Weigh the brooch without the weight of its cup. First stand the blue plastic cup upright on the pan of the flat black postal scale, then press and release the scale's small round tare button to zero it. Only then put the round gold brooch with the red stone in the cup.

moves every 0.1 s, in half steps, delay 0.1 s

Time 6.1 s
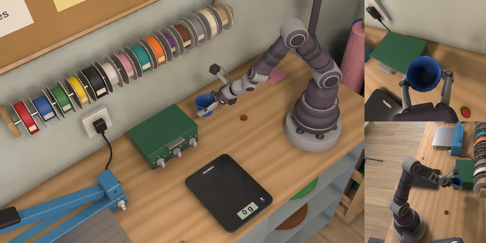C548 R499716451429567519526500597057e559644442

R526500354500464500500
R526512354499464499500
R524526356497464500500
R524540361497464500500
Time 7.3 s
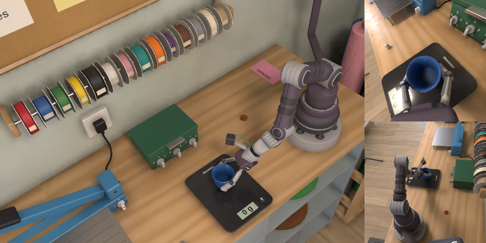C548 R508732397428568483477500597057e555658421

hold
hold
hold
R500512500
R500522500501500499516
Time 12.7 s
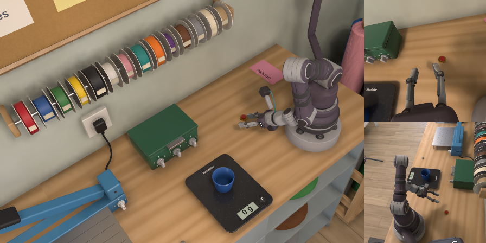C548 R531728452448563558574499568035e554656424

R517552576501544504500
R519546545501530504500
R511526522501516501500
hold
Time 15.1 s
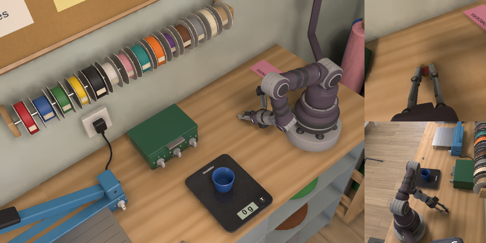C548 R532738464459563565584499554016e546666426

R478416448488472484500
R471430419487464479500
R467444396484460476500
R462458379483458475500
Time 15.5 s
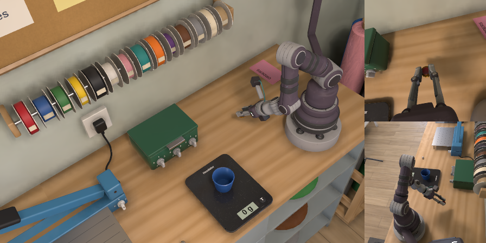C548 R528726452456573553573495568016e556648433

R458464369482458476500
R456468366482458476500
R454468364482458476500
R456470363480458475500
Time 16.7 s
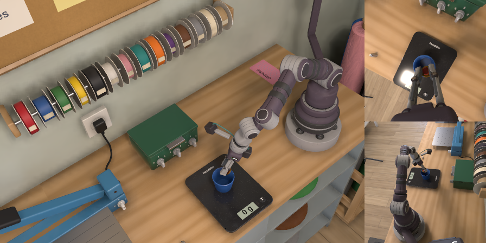C548 R510720398470595507520499598016e554656424

hold
hold
hold
R499526499
R499550499
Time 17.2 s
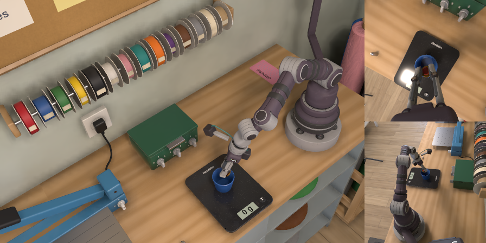C548 R510720397470595506520500598016e554657423

R500566500
R500562500500500500510
R501542501500500500504
hold
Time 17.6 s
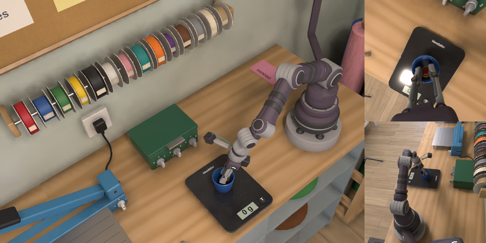C548 R510730397470595507520499598016e551661422

hold
hold
hold
hold
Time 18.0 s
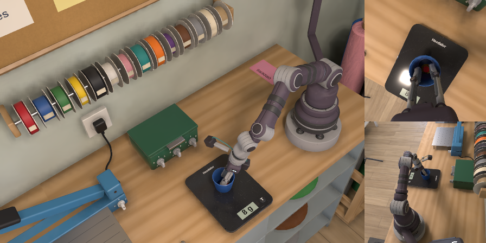C548 R510732397470595507520500598020e551662422

hold
R500486500500500500496
R500466500
R500436500500500503500
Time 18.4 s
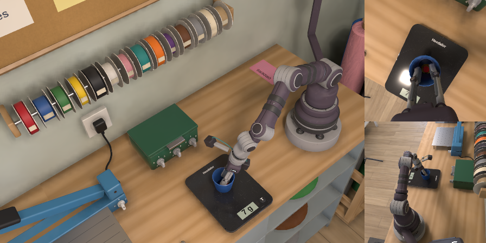C548 R510730397470595506520500598019e551660422

R501416501500500506522
R505422506502500517500e527456516
R511440509505500527540
R516458512509500537540
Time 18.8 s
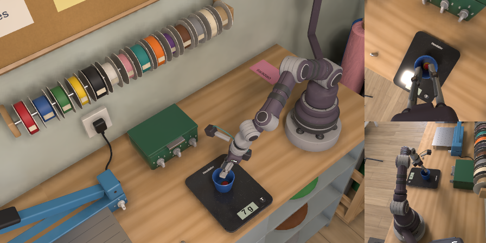C548 R510718398464593507520500598021e556653425

R518468514509500540540
R518474514510500542540
R518476514509500540540
R515478511506500537540
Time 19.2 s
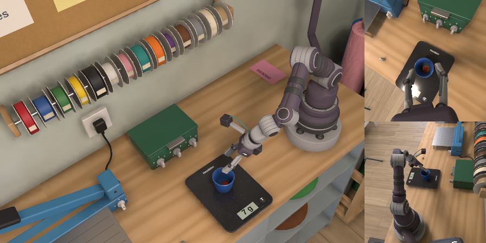C548 R513712400444582511520500598054e562649425

R514482509507500532534
R508488506504498520500
hold
hold
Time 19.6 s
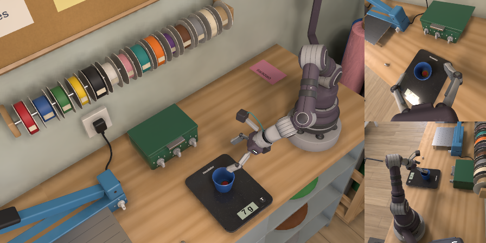C548 R515710402431571513519500598089e565648424

hold
hold
hold
hold
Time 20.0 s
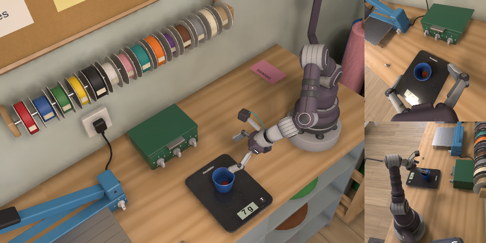C548 R515709402431571513519500598092e565648424

hold
hold
hold
hold
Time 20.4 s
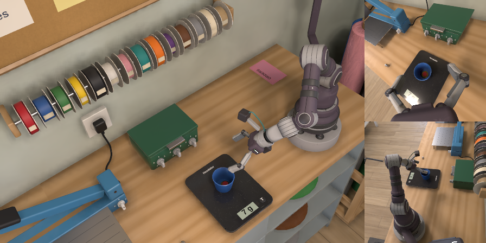C548 R515710402431571513519500598092e565648424

done
